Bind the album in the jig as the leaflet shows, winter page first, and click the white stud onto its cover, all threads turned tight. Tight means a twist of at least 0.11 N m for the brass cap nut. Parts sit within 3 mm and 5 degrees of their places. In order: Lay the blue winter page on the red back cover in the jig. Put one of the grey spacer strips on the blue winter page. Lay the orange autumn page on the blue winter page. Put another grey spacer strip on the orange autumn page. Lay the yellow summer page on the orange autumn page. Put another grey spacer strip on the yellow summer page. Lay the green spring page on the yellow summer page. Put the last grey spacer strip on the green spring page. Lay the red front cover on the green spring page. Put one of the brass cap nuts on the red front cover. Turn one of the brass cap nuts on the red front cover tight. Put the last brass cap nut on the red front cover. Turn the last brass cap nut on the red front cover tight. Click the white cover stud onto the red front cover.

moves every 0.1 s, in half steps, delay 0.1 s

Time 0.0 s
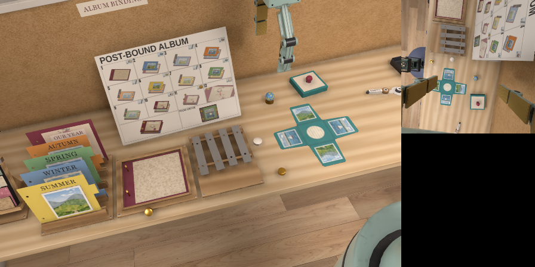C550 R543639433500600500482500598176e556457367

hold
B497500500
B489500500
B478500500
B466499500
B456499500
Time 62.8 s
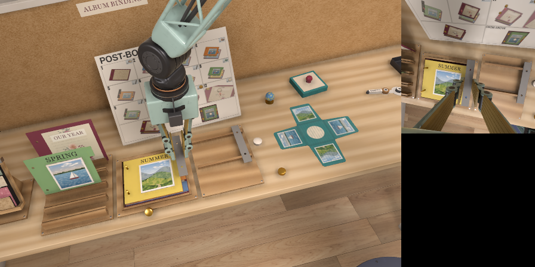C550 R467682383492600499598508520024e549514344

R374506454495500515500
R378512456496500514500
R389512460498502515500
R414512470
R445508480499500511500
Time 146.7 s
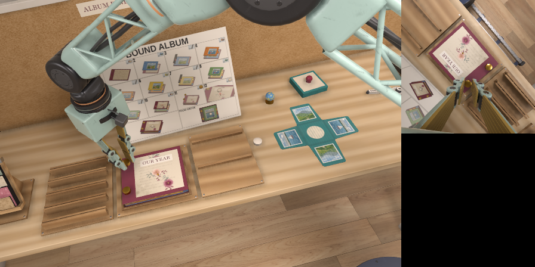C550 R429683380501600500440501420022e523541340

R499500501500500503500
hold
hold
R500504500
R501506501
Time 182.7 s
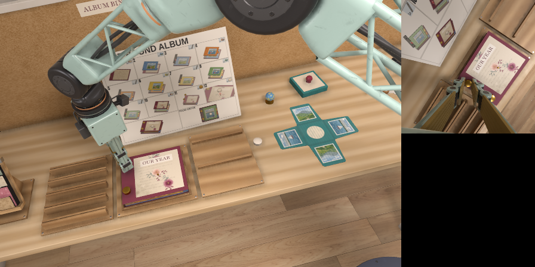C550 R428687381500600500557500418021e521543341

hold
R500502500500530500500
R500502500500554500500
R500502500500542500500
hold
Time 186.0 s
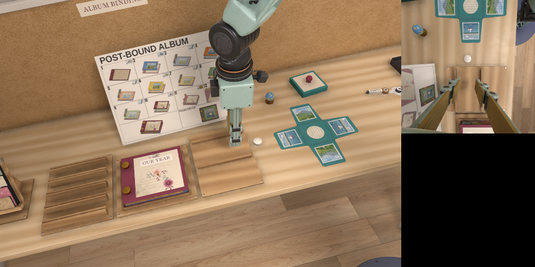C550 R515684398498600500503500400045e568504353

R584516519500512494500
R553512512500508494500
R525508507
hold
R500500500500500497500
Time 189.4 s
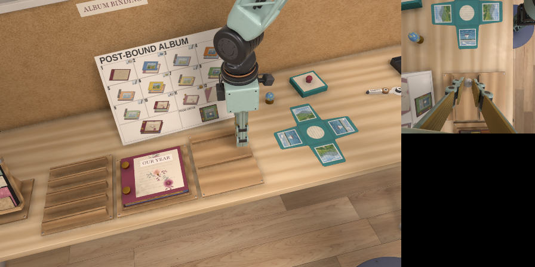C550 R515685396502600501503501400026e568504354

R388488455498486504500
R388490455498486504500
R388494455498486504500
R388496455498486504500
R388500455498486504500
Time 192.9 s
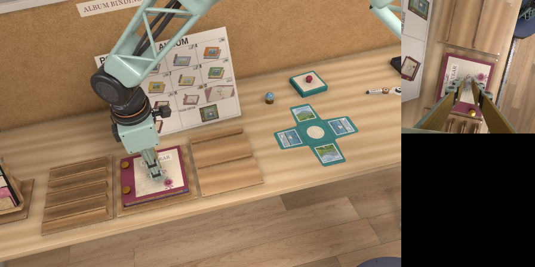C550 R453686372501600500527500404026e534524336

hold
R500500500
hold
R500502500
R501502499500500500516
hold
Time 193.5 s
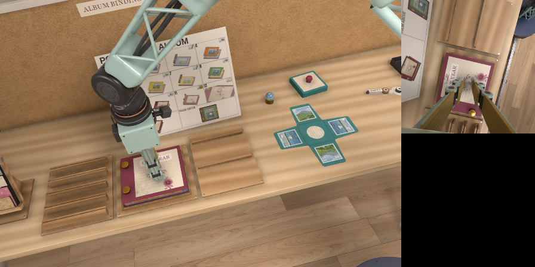C550 R453687372500600501527501404026e534524336

hold
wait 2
R500500500
hold
hold
R500492500
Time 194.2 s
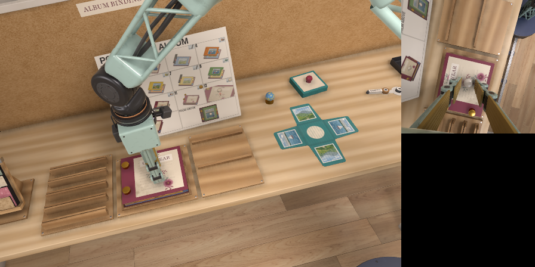C550 R453687372500600501527501404043e534524336

R500480500
R500458497
R502442493500500500528
R502422485
R504412478
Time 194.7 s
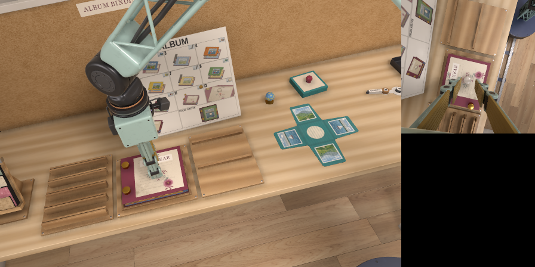C550 R453677371500600501527501404050e537520335

R506408473
R506414473
R504432480
R501456486
R500482494
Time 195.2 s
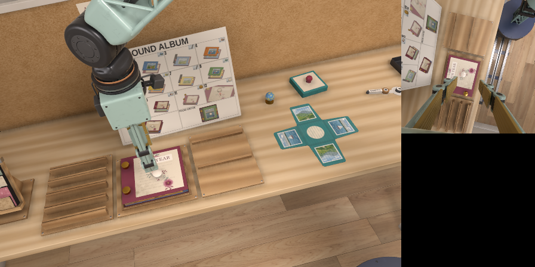C550 R455656365499600501527501404071e547508327

hold
hold
R500500500
hold
hold
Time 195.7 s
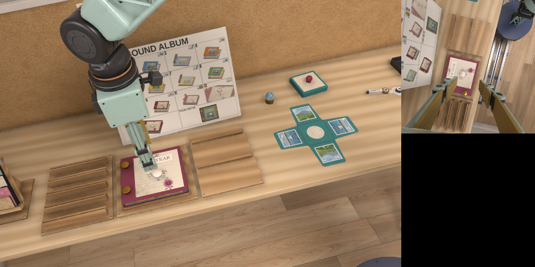C550 R455654364500600501527501404071e548508327

hold
hold
hold
hold
hold
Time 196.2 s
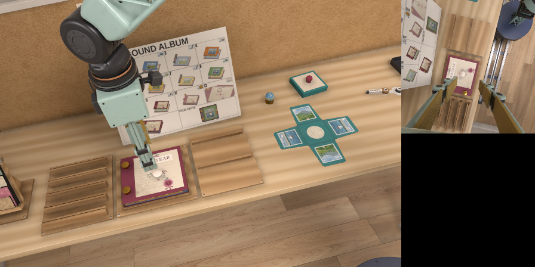C550 R455654364500600501527501404071e548508327

done
